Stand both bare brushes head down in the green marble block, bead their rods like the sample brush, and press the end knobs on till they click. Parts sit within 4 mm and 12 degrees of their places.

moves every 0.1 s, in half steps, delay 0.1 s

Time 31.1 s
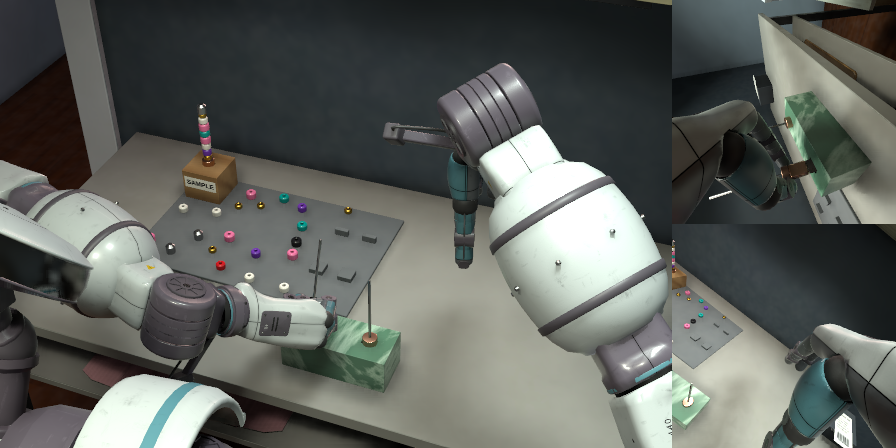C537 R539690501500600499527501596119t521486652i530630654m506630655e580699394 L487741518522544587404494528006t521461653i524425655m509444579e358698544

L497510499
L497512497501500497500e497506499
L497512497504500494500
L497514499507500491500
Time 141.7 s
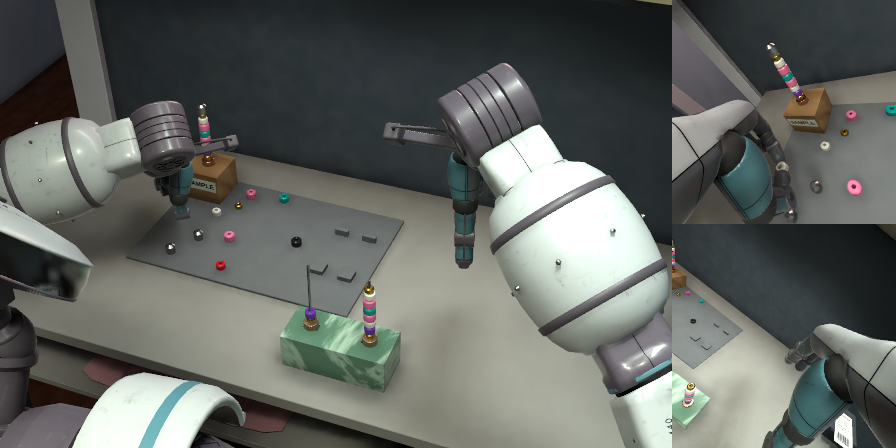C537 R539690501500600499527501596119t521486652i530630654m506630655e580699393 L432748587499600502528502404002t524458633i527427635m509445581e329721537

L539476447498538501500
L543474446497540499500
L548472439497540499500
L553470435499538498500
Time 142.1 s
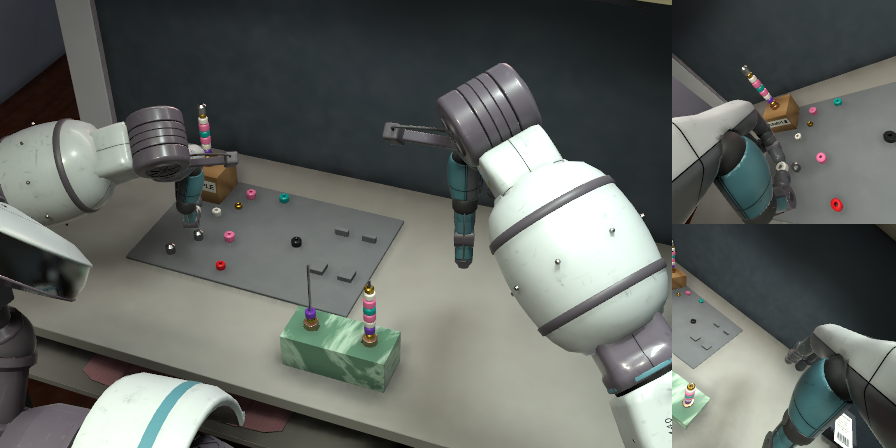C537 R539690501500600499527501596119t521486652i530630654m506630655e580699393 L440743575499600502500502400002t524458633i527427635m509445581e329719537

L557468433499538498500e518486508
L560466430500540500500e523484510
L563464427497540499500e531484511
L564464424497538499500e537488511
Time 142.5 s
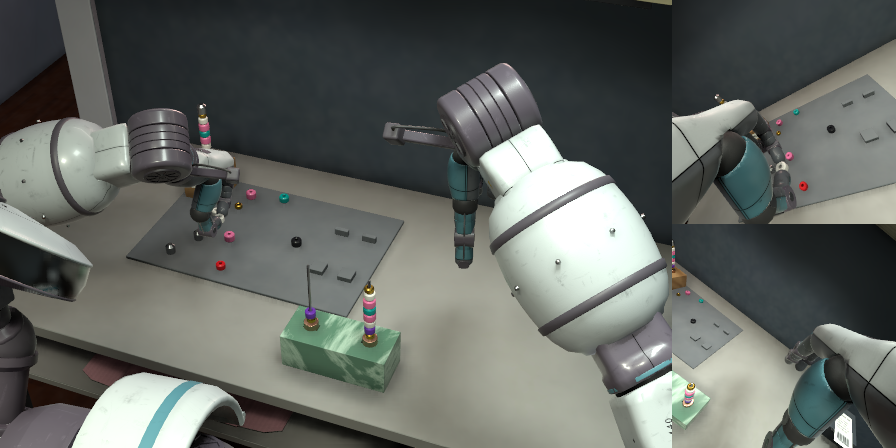C537 R539690501500600499527501596119t521486652i530630654m506630655e580699393 L453736560500600502472502404002t524458633i527427635m509445581e334716539

L563464427497538499500e539486510
L562468429499540498500e536488509
L557470433499540498500
L552472437498538501500
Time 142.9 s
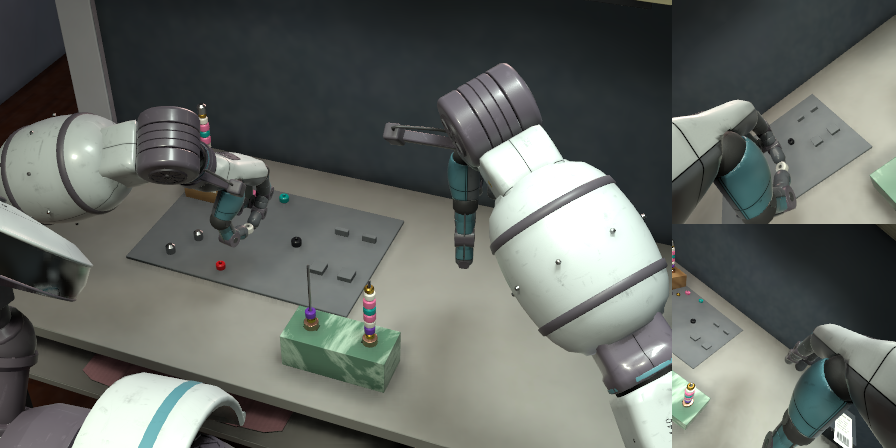C537 R539691501500600499527501596119t521486652i530630654m506630655e580699393 L465729545501600502446502416002t524458633i527427635m509445581e342713541

L550474443497538499500
L548476448497540499500
L543478452499540498500
L541480453499536498500
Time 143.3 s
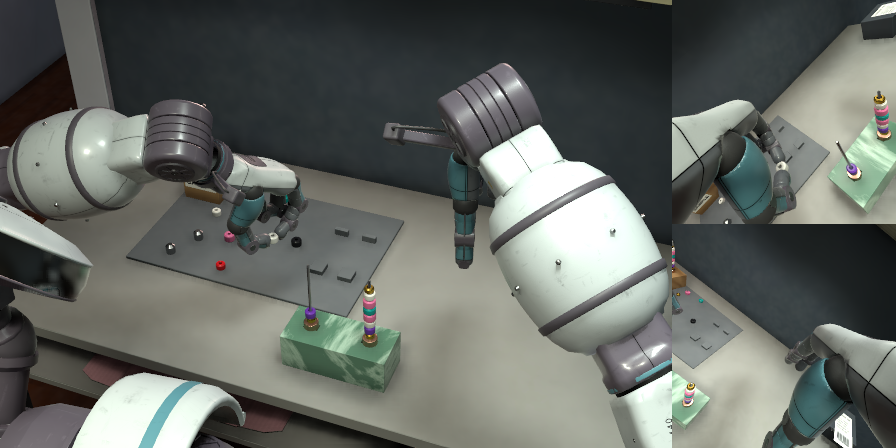C537 R539690501500600499527501596119t521486652i530630654m506630655e580699393 L475724533501600502425502434002t524458633i527427635m509445581e350712542

L547480446497524499500e544488506
L550482443497514499500e556482505
L542490450
L528500467
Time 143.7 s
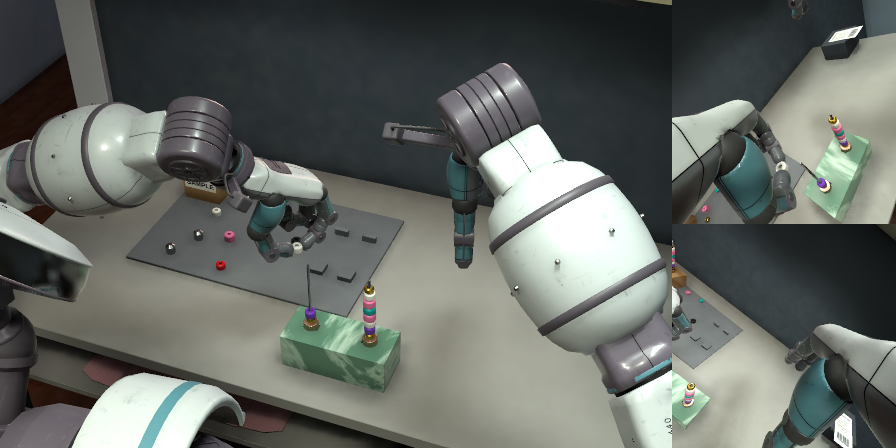C537 R539690501500600499527501596119t521486652i530630654m506630655e580699393 L484720522501600501417501444002t524458633i527427635m509445581e360709543

L512502487
hold
hold
hold
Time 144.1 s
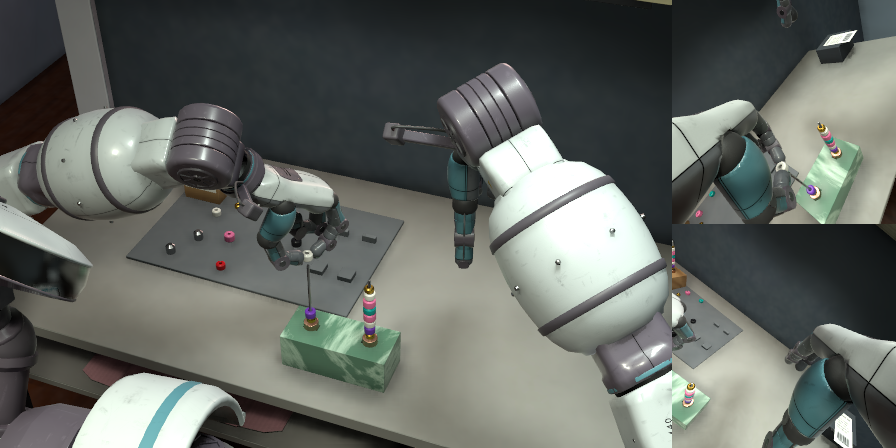C537 R539690501500600499527501596119t521486652i530630654m506630655e580699393 L486721520501600500417501444002t524458633i527427635m509445581e362710543

L500508500
L500514500
L500516500
L501516502
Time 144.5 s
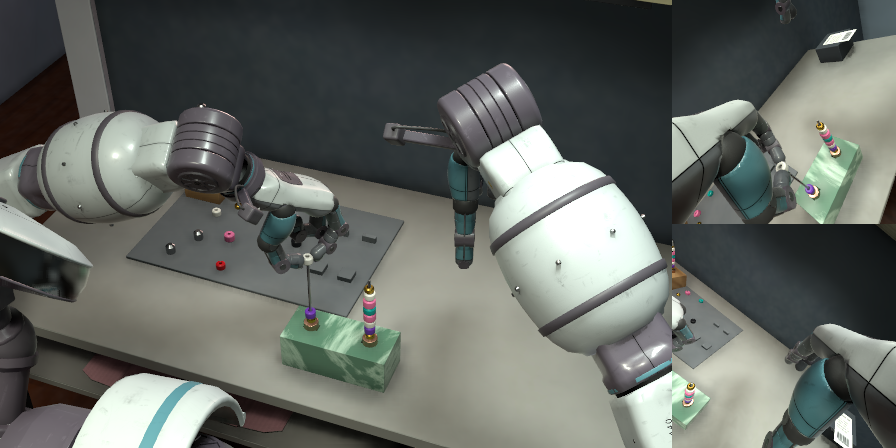C537 R539690501500600499527501596119t521486652i530630654m506630655e580699393 L486723520502600500417501444002t524458633i527427635m509445581e361711543

L500520500
L500528500
L500538500
L500546500
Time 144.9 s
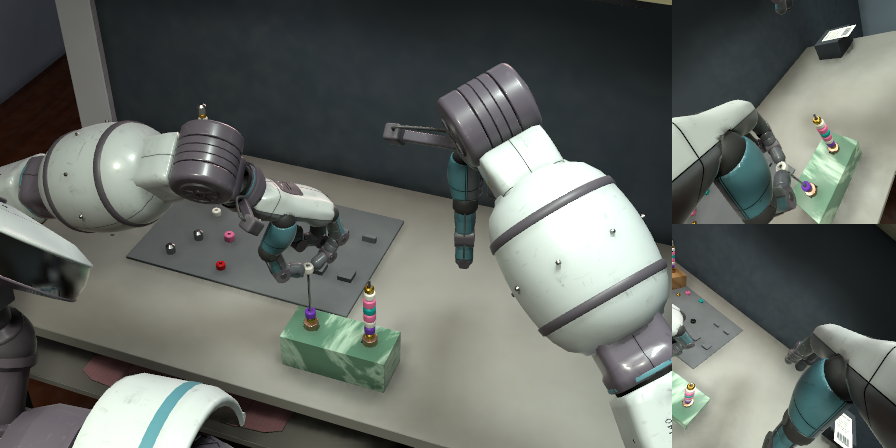C537 R539690501500600499527501596119t521486652i530630654m506630655e580699393 L486728520501600500417501444002t524458633i527427635m509445581e360715542

L500550500
L500548500t500498500
L500540500t500499500i500501500e490516496
L500526500t500501500i500499500
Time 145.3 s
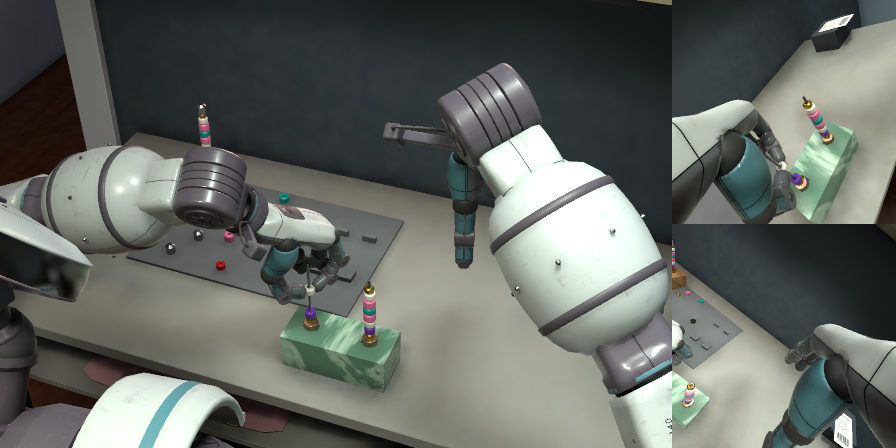C537 R539690501500600499527501596119t521486652i530630654m506630655e580699393 L486738520501600500417501444002t524458633i527426635m509445581e358721541

L498512501
Lt500501500i500499500
Lt500501500i500499500
Lt500504500i499497500
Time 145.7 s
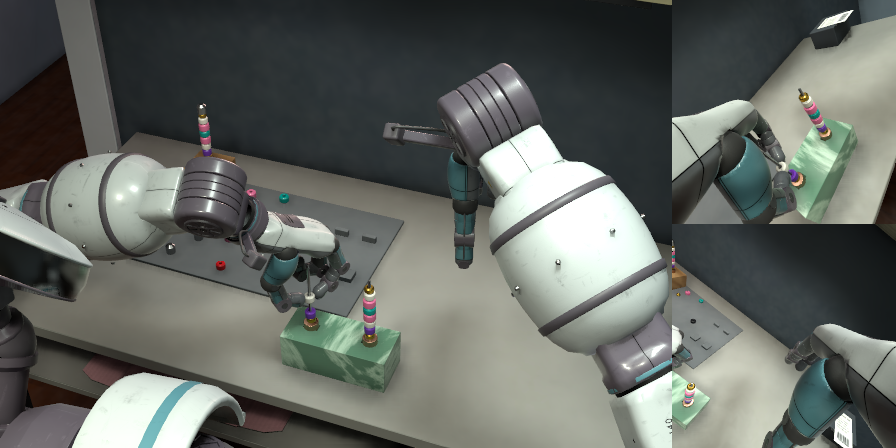C537 R539690501500600499527501596119t521486652i530630654m506630655e580699393 L485740520502600500417502444004t524459633i527425635m509445581e358721541

hold
Lt500502500i499497500m500500504
Li500498500m500500507
L500486500m500500508
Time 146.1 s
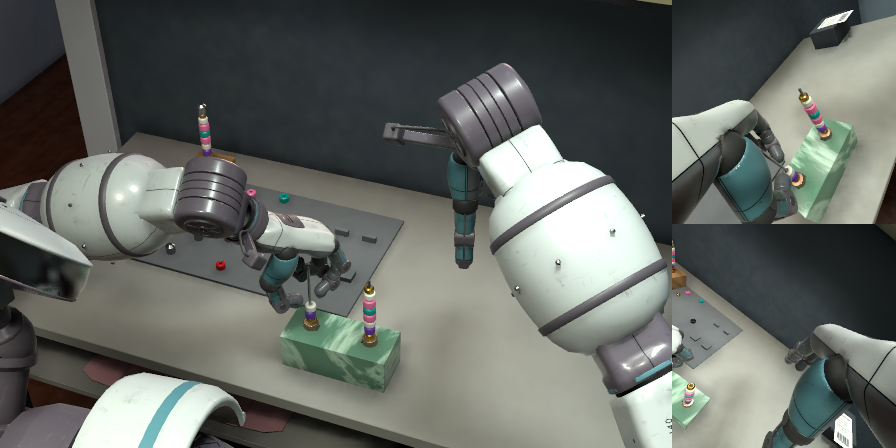C537 R539690501500600499527501596119t521486652i530630654m506630655e580699393 L485740520502600500417502444009t524463633i526421635m509446585e358721541

L500462500m500500507
L497436508
L489420522m500500503
L476434542
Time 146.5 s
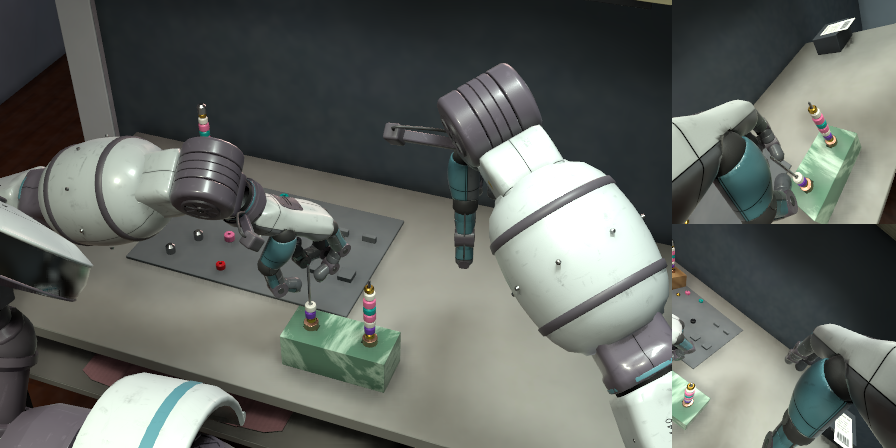C537 R539690501500600499527501596119t521486652i530630654m506630655e580699393 L485728522502600501417502444009t524462633i526421635m509446592e359715542

L463464567
L454502584e436498496
L449526592
L449540590
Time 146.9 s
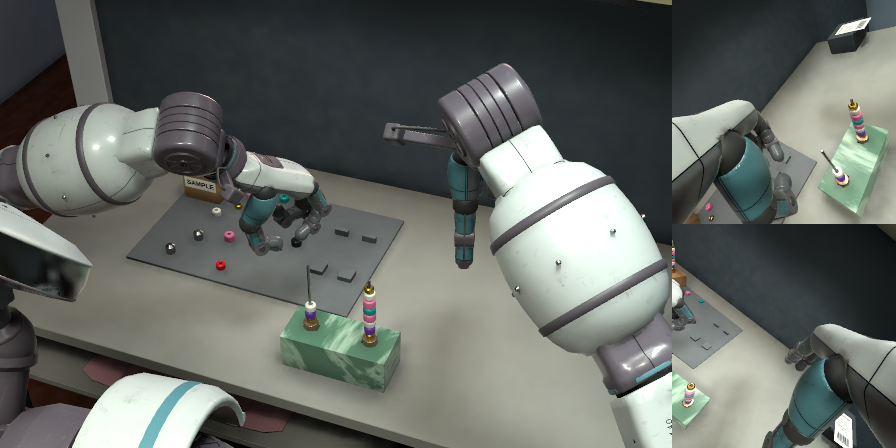C537 R539690501500600499527501596119t521486652i530630654m506630655e580699393 L476726538501600500417501444009t524462633i526421635m509446593e347714542

L449542590
L450542590
L450542590
L449544590e448514485
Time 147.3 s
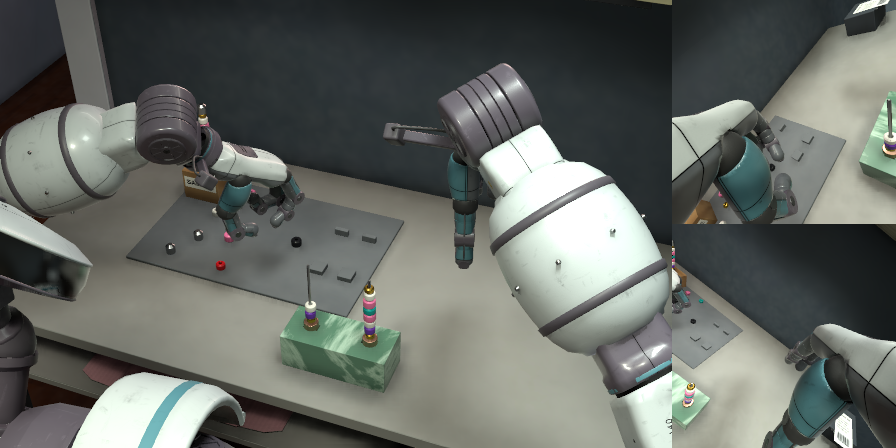C537 R539690501500600499527501596119t521486652i530630654m506630655e580699393 L466735557501600500417501444009t524462633i526421635m509446593e334719539

L449544590e451512486
L450548590e457514485
L451552587
L454556584
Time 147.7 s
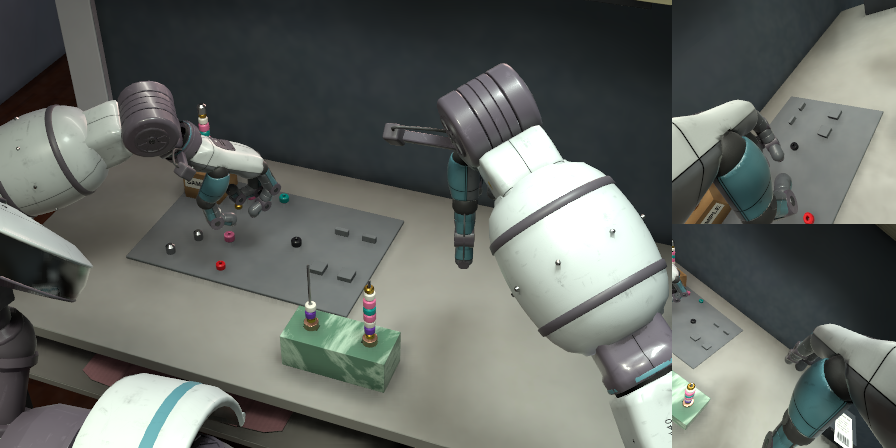C537 R539690501500600499527501596119t521486652i530630654m506630655e580699393 L456745576501600500417501444009t524462633i526421635m509446593e325722536

L458562576
L468562559
L481554534
L492536512
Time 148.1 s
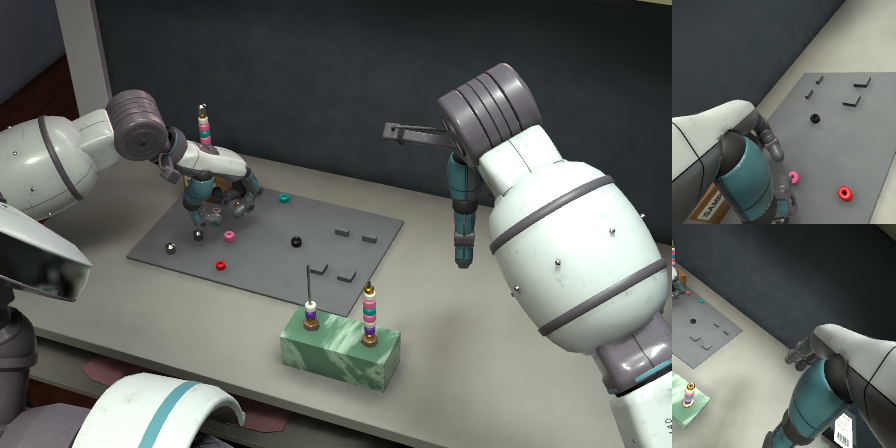C537 R539690501500600499527501596119t521486652i530630654m506630655e580699393 L449757588502600500417501444009t524462633i526421635m509446593e322727533

L499516503
hold
hold
hold
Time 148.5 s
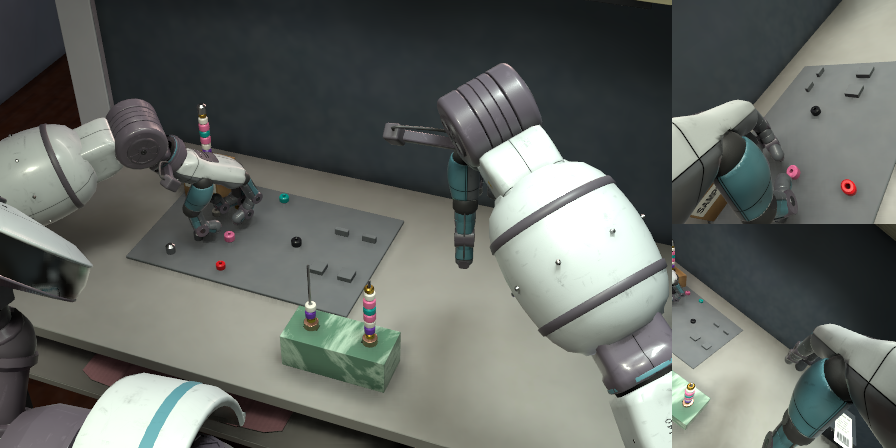C537 R539690501500600499527501596119t521486652i530630654m506630655e580699393 L449759589502600500417502444009t524462633i526421635m509446593e322728533

L502506495
L505514491
L506522493
L505526496e499506498
L502522499
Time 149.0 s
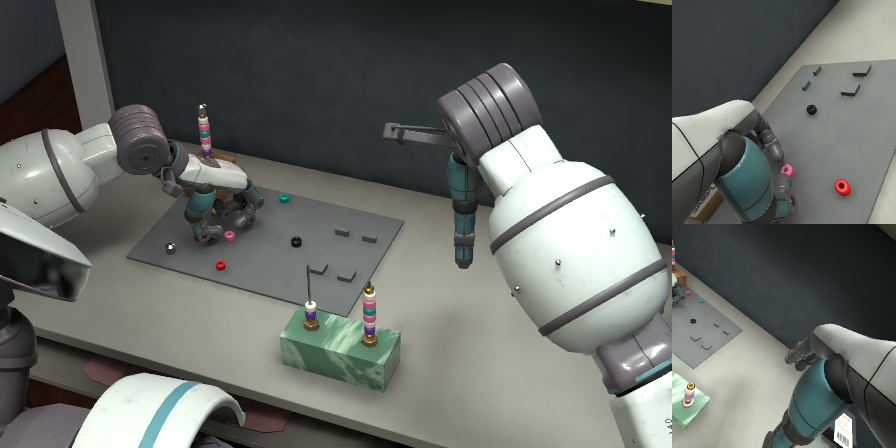C537 R539690501500600499527501596119t521486652i530630654m506630655e580699393 L450762588502600500417502444009t524462633i526421635m509446593e322730532

L500514500
hold
hold
Lt500499500i500501500
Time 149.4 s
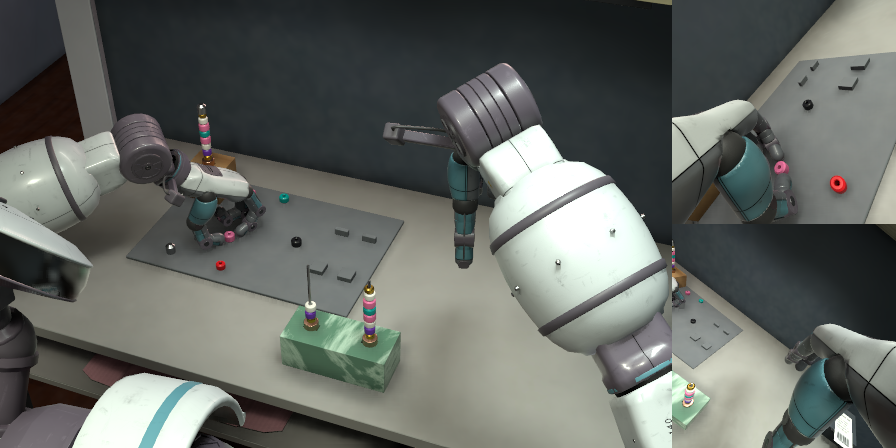C537 R539690501500600499527501596119t521486652i530630654m506630655e580699393 L450765587502600500417502444008t524462633i526421635m509446593e322730532

Lt500495500i500504500
L500502500
Li500504500
Lt500501500i500501500
Lt500499499i500502499m500500497
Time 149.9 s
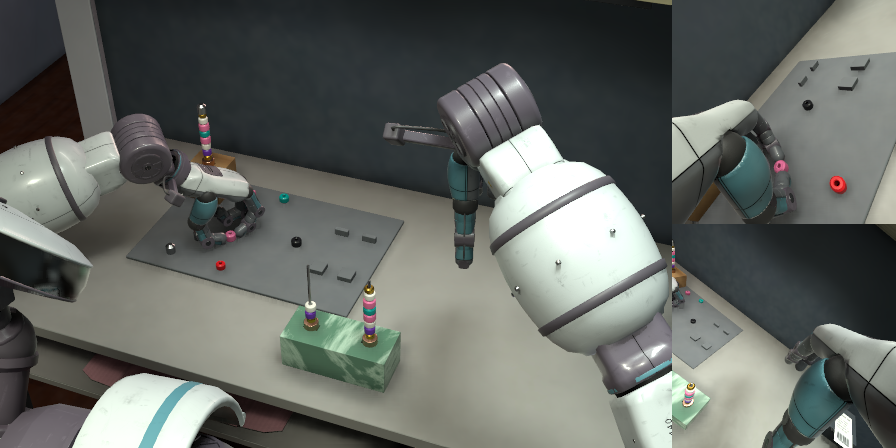C537 R539690501500600499527501596119t521486652i530630654m506630655e580699393 L450765587502600500417502444004t524459633i526424635m509446593e322730532

Lm500501496
Lt501497499i501503499
Lm500500496
Lm500500496
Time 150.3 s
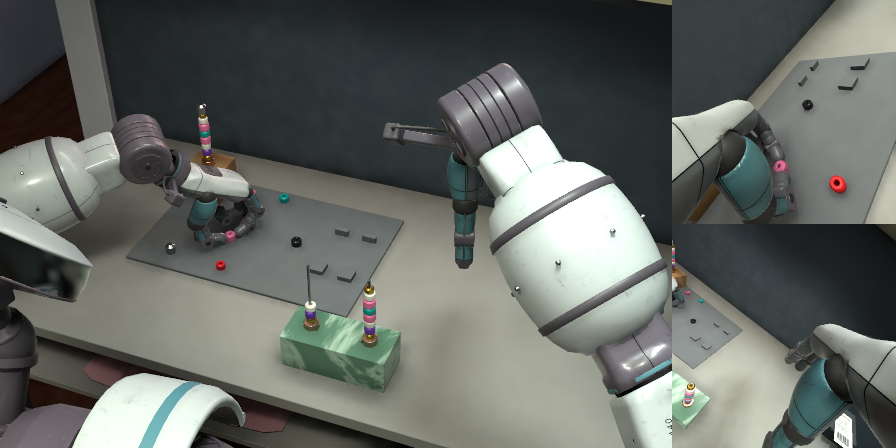C537 R539690501500600499527501596119t521486652i530630654m506630655e580699393 L450765587502600500417502444003t524459633i527425635m509446588e322730532

Lm500500496
L500498500m500500496
L499480498
L502460495t500497499i500503499m500499497
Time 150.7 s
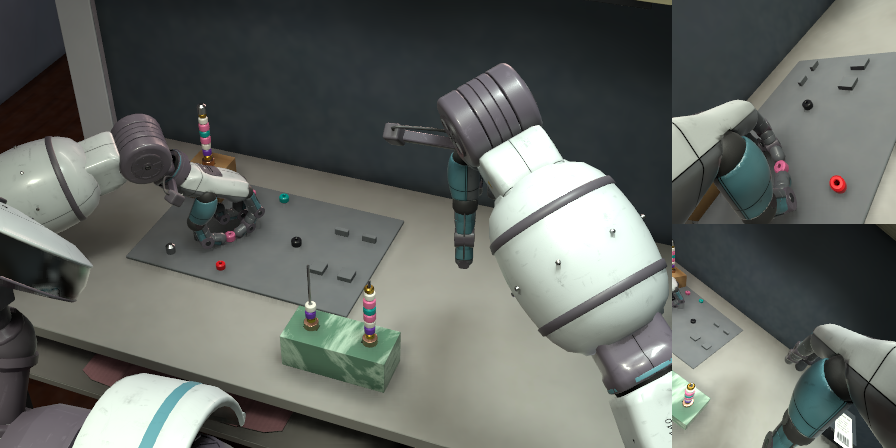C537 R539691501500600499527501596119t521486652i530630654m506630655e580699393 L450764587502600500417502444004t524459633i527425635m509446583e322730532

L509444485
L516442472
L529444449
L541448427e521478513
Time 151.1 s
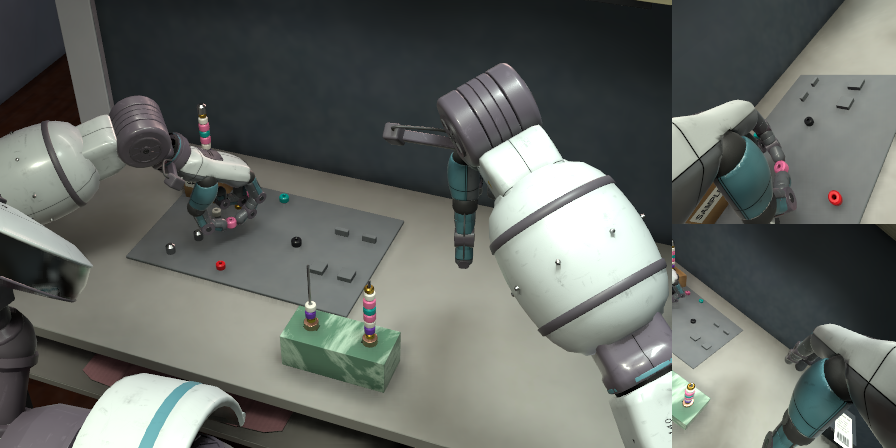C537 R539690501500600499527501596119t521486652i530630654m506630655e580699393 L453752581502600500417502444004t524459633i527425635m509445581e324726534

L547452416
L547450414
L547452414
L547454416
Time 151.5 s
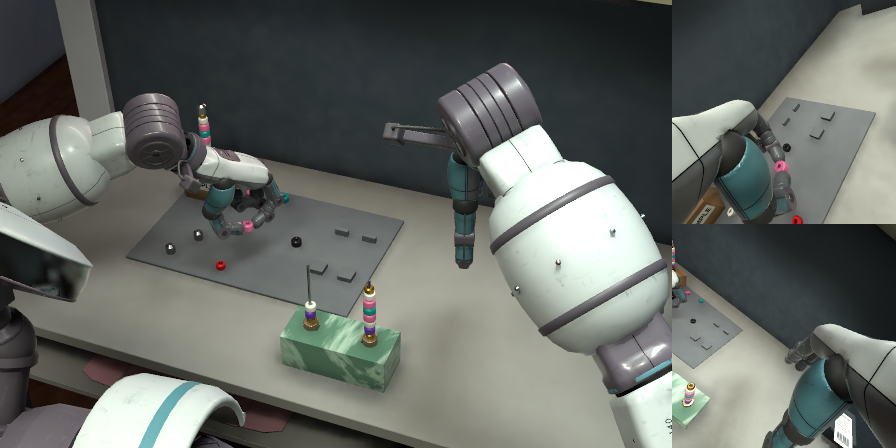C537 R539690501500600499527501596119t521486652i530630654m506630655e580699393 L463742563502600501417502444004t524459633i527425635m509445581e330722537

L547454416
L547452416501500502500e553472517
L547452414e557468518
L547450414e563468517
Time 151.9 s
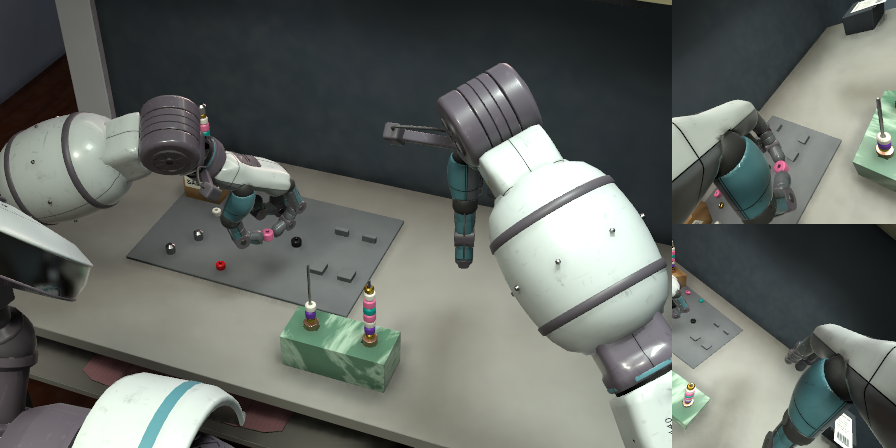C537 R539690501500600499527501596119t521486652i530630654m506630655e580699393 L472732545501600502417502444004t524459633i527425635m509445581e341717540

L547454416e567472516
L546452418
L545456421
L541462427
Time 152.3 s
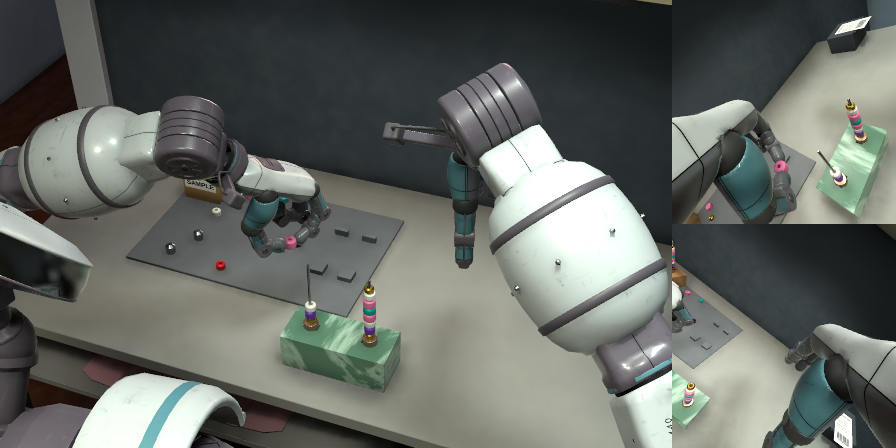C537 R539690501500600499527501596119t521486652i530630654m506630655e580699393 L481722528501600501417502444004t524459633i527425635m509445581e355712543

L528480447
L516500470
L505508487
hold
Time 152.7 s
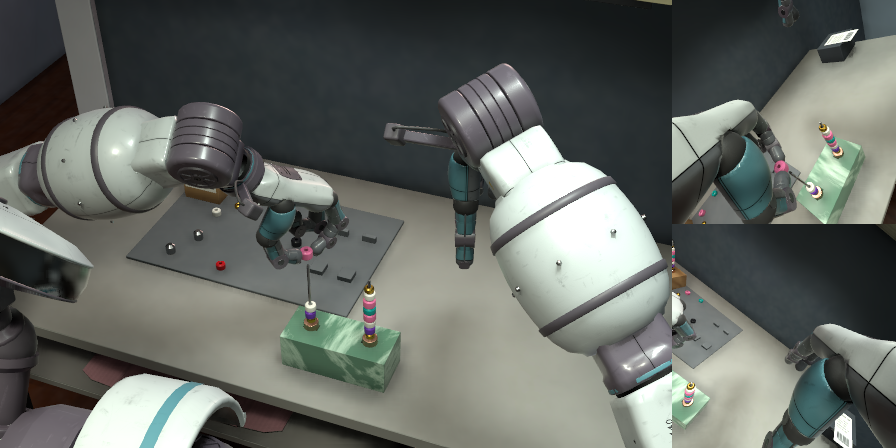C537 R539690501500600499527501596119t521486652i530630654m506630655e580699393 L485721520501600501417501444004t524459633i527425635m509445581e363710543

hold
hold
L503506501
L503514501
L502516499
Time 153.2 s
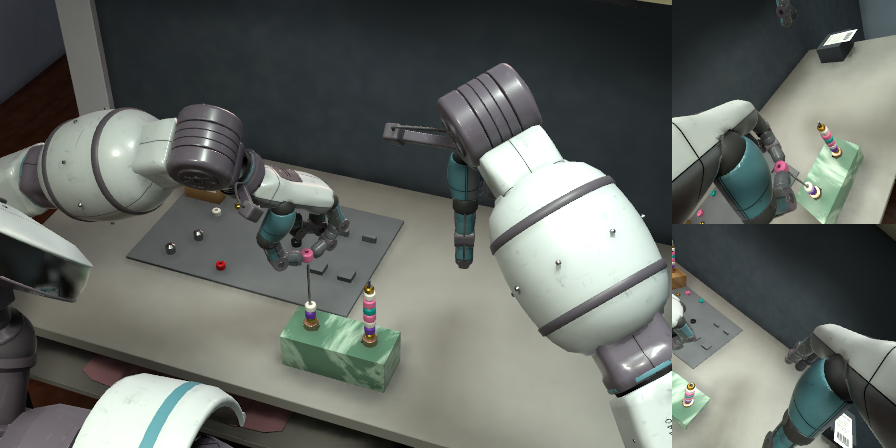C537 R539690501500600499527501596119t521486652i530630654m506630655e580699393 L486721520501600501417501444004t524459633i527425635m509445581e363711543

L500516500
L500520500
L500528500e490512497
L500536500e492516497
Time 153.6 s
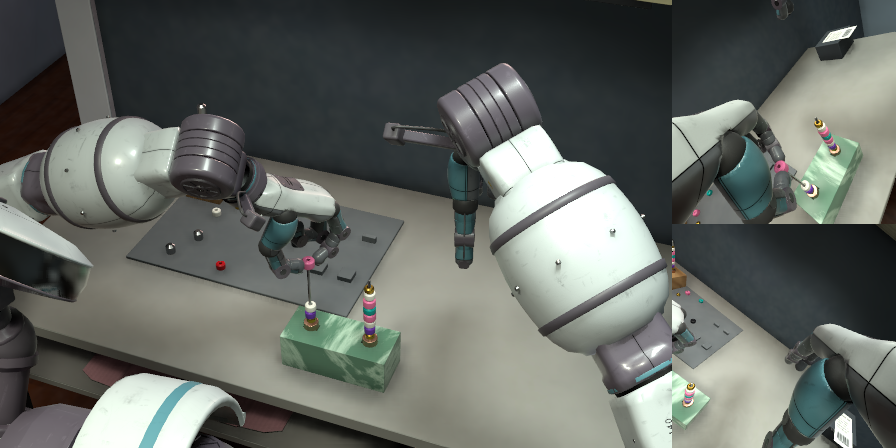C537 R539690501500600499527501596119t521486652i530630654m506630655e580699393 L486725520501600501417501444004t524459633i527425635m509445581e362713542

L500544500e490524496
L500550500e489530494
L500548500i500502499
L499540498t500499500i500501500
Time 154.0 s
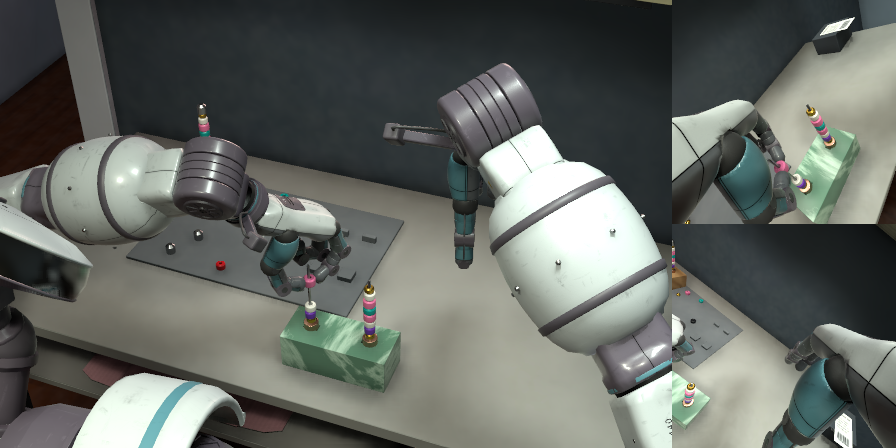C537 R539690501500600499527501596119t521486652i530630654m506630655e580699393 L486735520501600501417501444004t524459633i527425635m509445581e359719541

L500528500t500501500i500499500
hold
L500506500t500501500i500499500
Lt500501500i500499500
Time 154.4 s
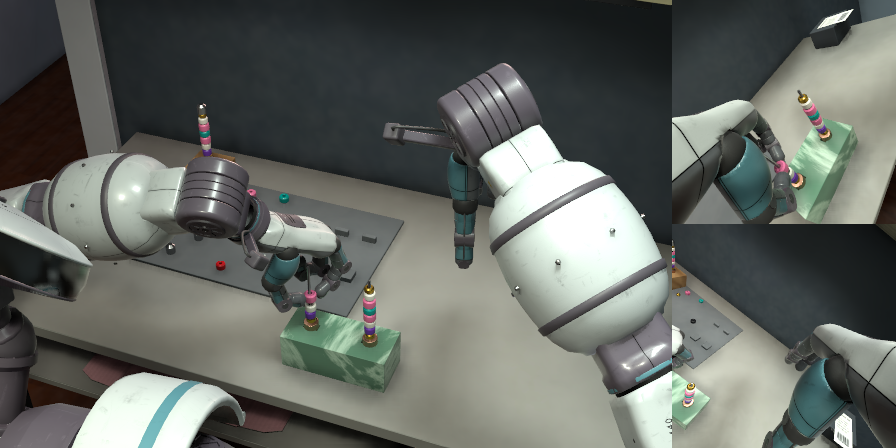C537 R539690501500600499527501596119t521486652i530630654m506630655e580699393 L486739520501600501417502444006t524460633i526424635m509445581e359721541

Lt500503500i500497500
hold
Lm500500503
Lt501500500i499500500m500500507
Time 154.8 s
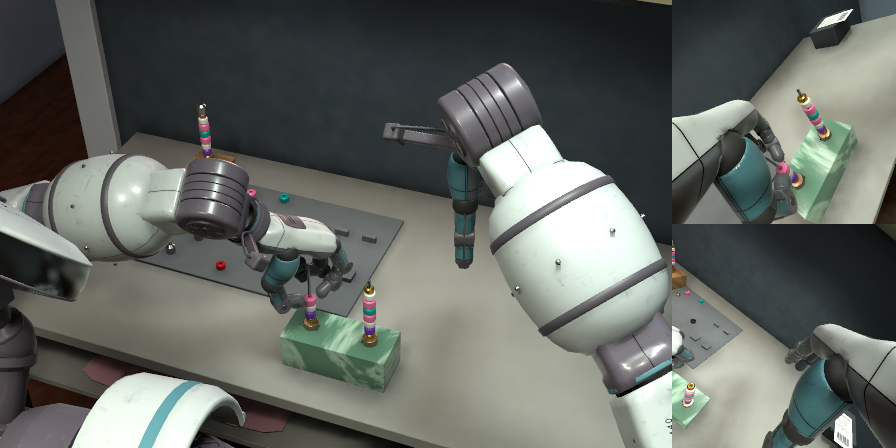C537 R539690501500600499527501596119t521486652i530630654m506630655e580699393 L486740520501600501417502444009t524463633i526421635m509445581e359721541

L500484500m500500508
L500458500m500500507
L498432512m500500505
L496416528t499500500e503446512
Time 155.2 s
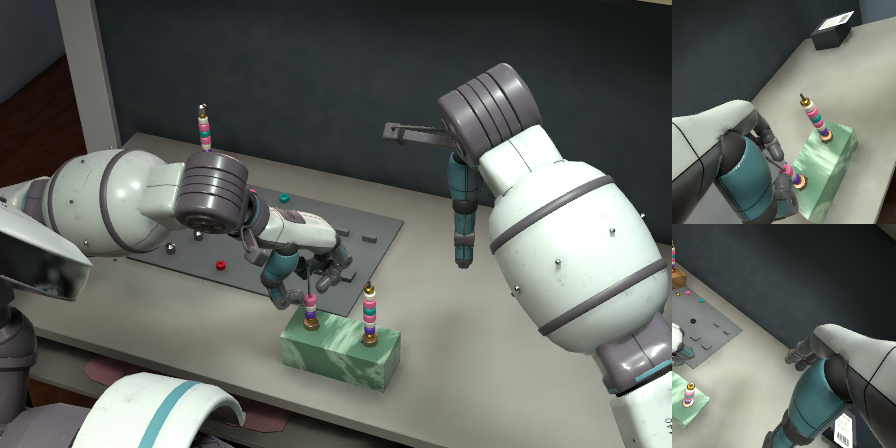C537 R539690501500600499527501596119t521486652i530630654m506630655e580699393 L486734520501600501417502444009t525463633i526421635m509446590e360717542

L491432556e487454510
L487464583e471478503
L482502603e461502499
L480524610e457514496
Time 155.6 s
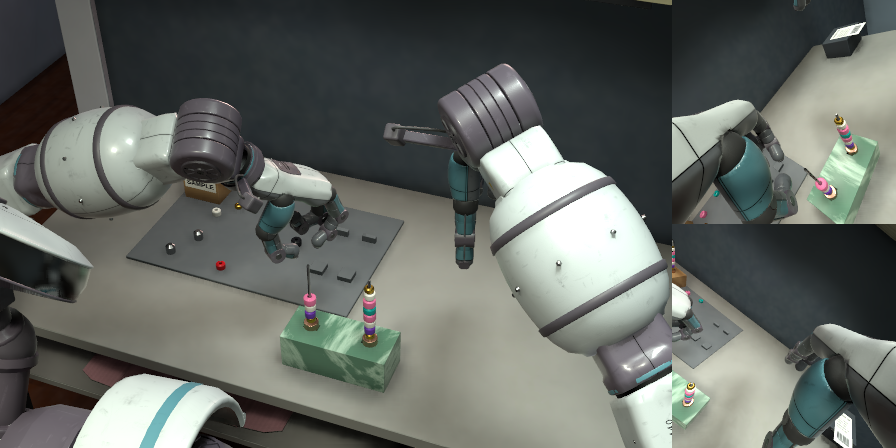C537 R539690501500600499527501596119t521486652i530630654m506630655e580699393 L484723533501600501417501444009t524463633i526421635m509446592e355711543

L480536610e461520494
L480536610e467518494
L480536610e474516494
L481536612e481514495
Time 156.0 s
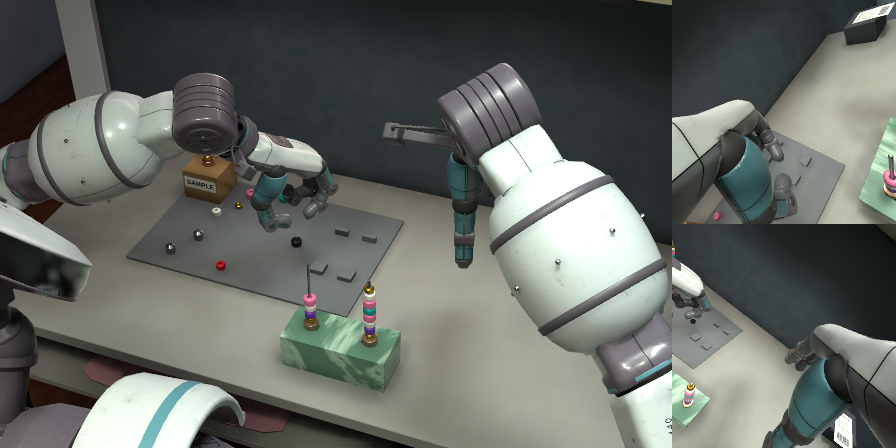C537 R539690501500600499527501596119t521486652i530630654m506630655e580699393 L480730556501600500417501444009t524463633i526421635m509446592e349715542

L482536609e485512495
L482540609e492514497
L482540609e497512497
L482542609e501512497
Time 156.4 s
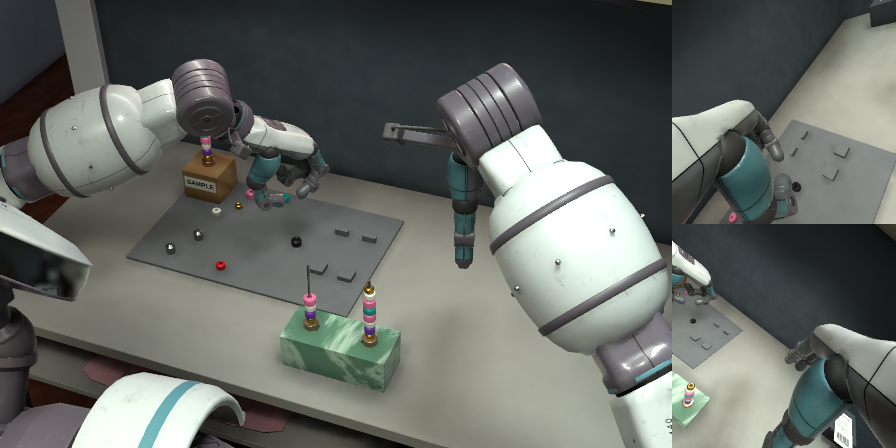C537 R539690501500600499527501596119t521486652i530630654m506630655e580699393 L477737579501600500417501444009t524463633i526421635m509446592e347717541

L481544607e508510499
L481546605e513510499
L484552602e519512499
L486558597
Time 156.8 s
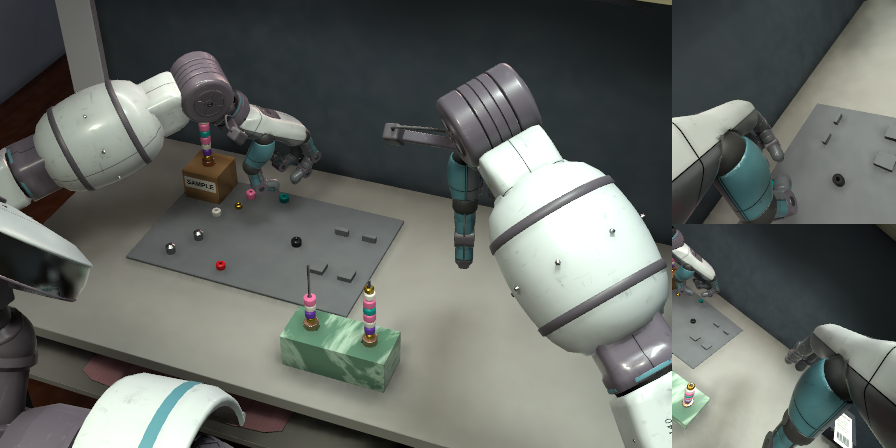C537 R539690501500600499527501596119t521486652i530630654m506630655e580699393 L473747602501600500417501444009t524463633i526421635m509446592e350719541

L489560574
L492554544
L499536518
L500516504
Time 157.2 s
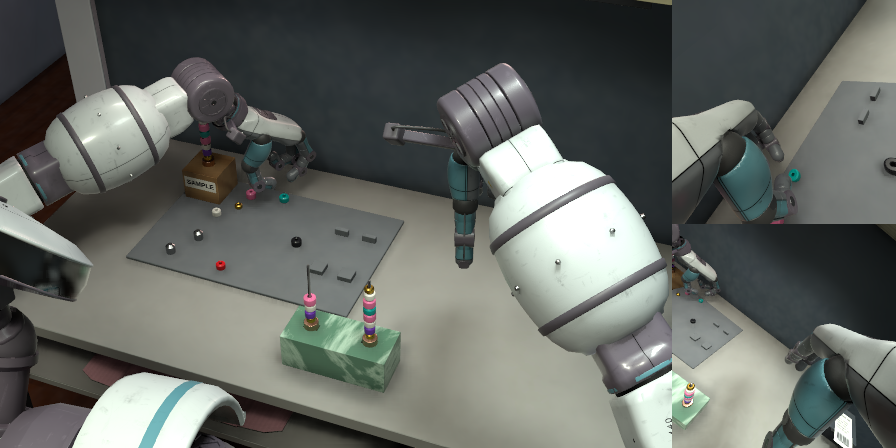C537 R539691501500600499527501596119t521486652i530630654m506630655e580699393 L471758615501600500417501444009t524463633i526421635m509446592e354723540

hold
hold
hold
L503508497
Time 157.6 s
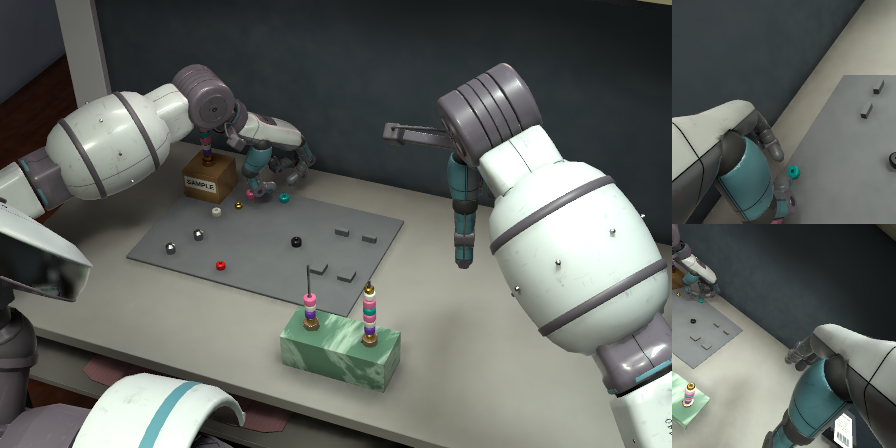C537 R539690501500600499527501596119t521486652i530630654m506630655e580699393 L471759615501600501417502444009t524463633i526421635m509446592e354723540

L506514493
L508522492
L505524496
L502524499
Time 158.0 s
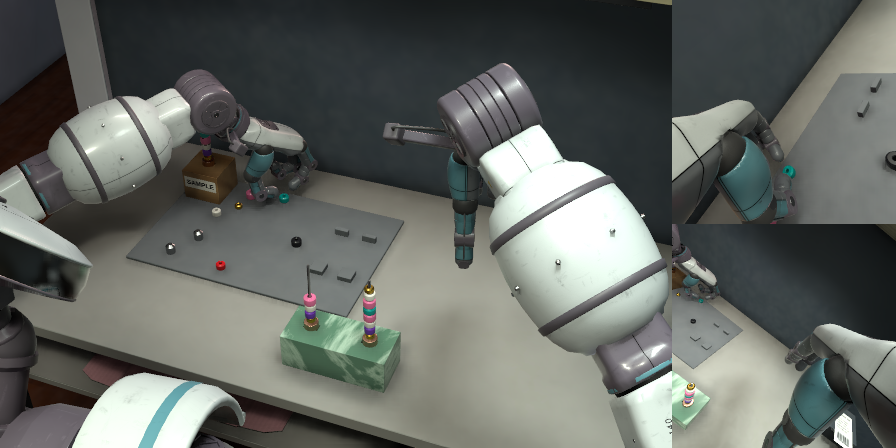C537 R539690501500600499527501596119t521486652i530630654m506630655e580699393 L472762614501600501417501444009t524463633i526421635m509446592e354725540

L500516500
hold
hold
Lt500499500i500501500
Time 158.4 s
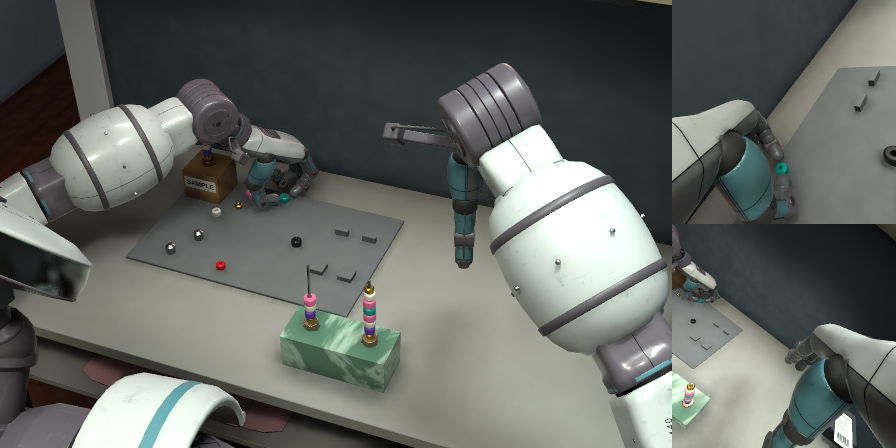C537 R539690501500600499527501596119t521486652i530630654m506630655e580699393 L472765614501600501417502444009t524463633i526421635m509446592e354726539

Lt500496500i500505500
L500502500
Lt500496500i500504500
Lt500501500i500500499
Lt501499499i500502499m500500498
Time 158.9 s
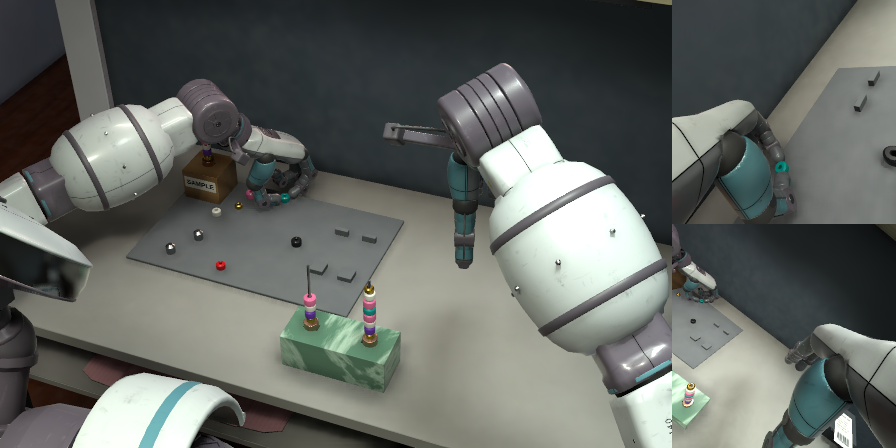C537 R539690501500600499527501596119t521486652i530630654m506630655e580699393 L472765614501600501417502444004t524460634i527425635m509446592e354726539

Lm500501496
Lt501497499i501503500
Lm500500496
Lm500500496
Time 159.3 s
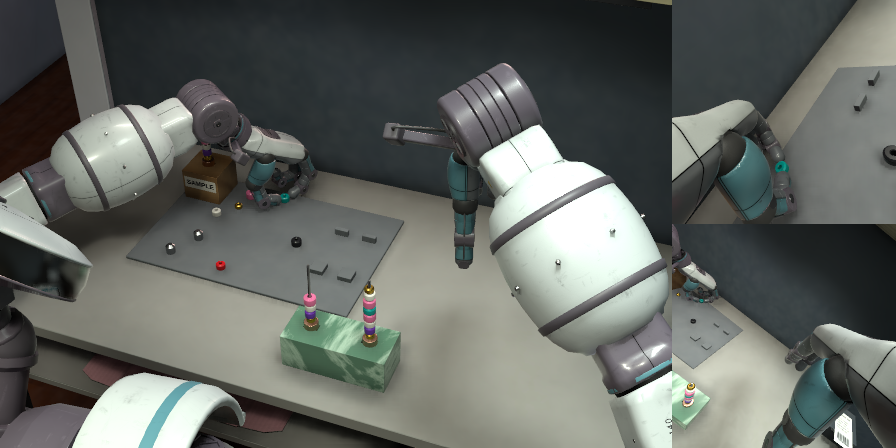C537 R539690501500600499527501596119t521486652i530630654m506630655e580699393 L472765614501600501417502444003t524460633i527425635m509446589e354726539

Lt500497499i500503499m500500496
L500498500m500500496
L500480500m500500496
L500458496m500499497e496476506
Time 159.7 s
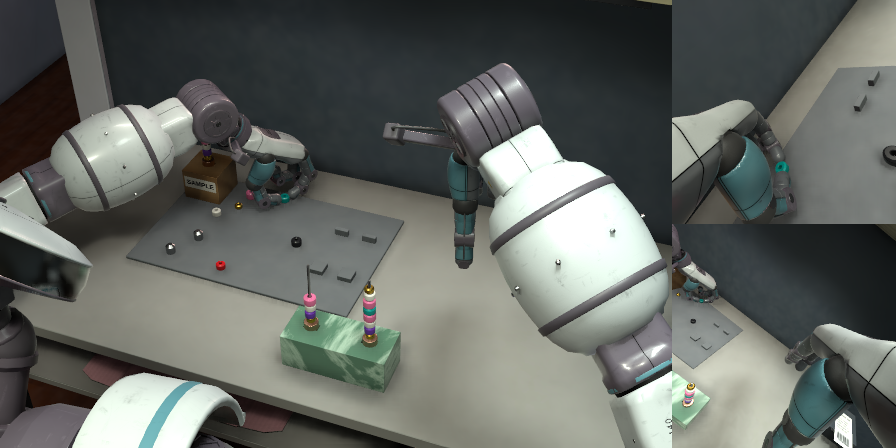C537 R539690501500600499527501596119t521486652i530630654m506630655e580699393 L472765614501600501417501444003t524459633i527426635m509446583e354726539

L504442479e490470506
L507440458e485476506
L510448431e477486503
L515452411
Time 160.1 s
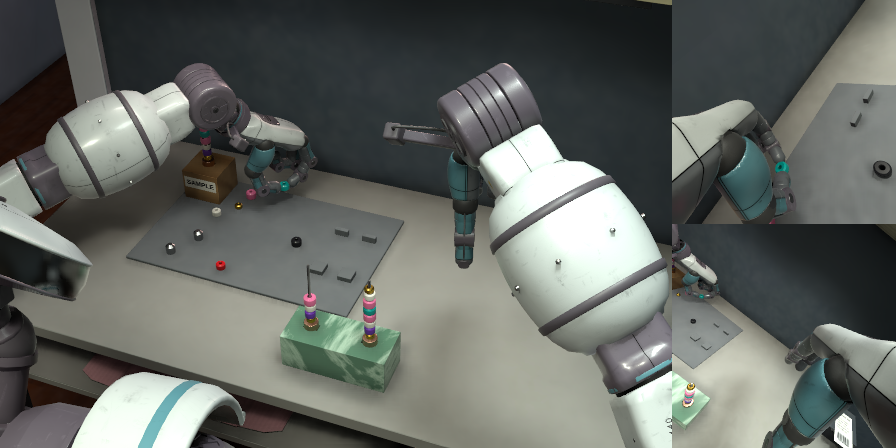C537 R539691501500600499527501596119t521486652i530630654m506630655e580699393 L473753608501600501417502444003t524459633i527426635m509445581e351721540

L517456400
L516458398
L516460396e487490501
L518460395e494486502
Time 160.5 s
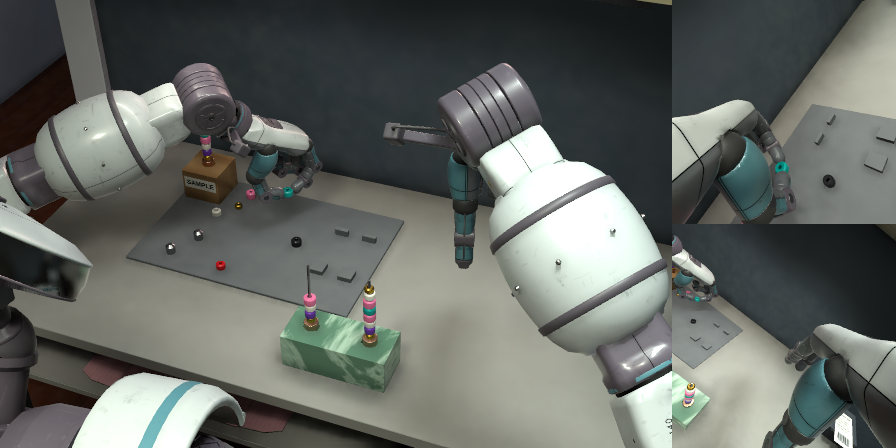C537 R539690501500600499527501596119t521486652i530630654m506630655e580699393 L476744588502600502417502444003t524459633i527426635m509445581e347720540

L518458397e502486504
L518458395e506486504
L516458396e510484504
L516458398e518484506
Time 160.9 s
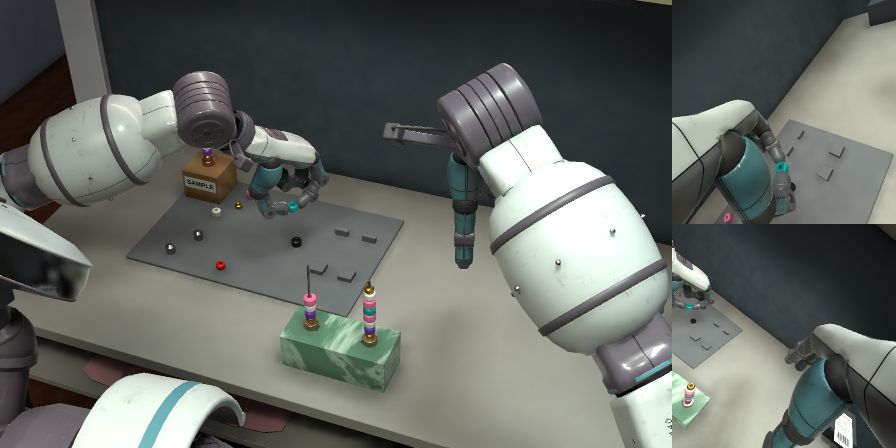C537 R539690501500600499527501596119t521486652i530630654m506630655e580699393 L479736566501600502417502444003t524459633i527426635m509445581e347717541

L518458397e526482506
L519460395e531482507
L519458395e535478507
L518460395e537480506
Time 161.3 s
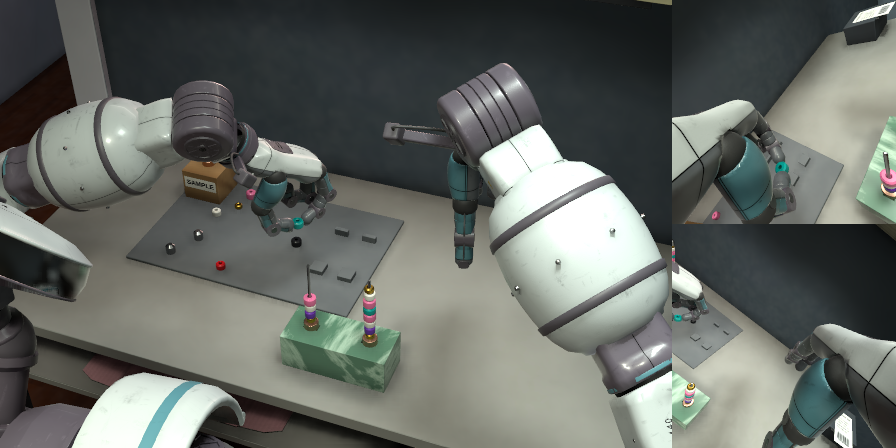C537 R539690501500600499527501596119t521486652i530630654m506630655e580699393 L482727544502600502417502444003t524459633i527426635m509445581e353713542

L517464400e544478506
L516470407e543480504
L512486430e536488503
L508496458
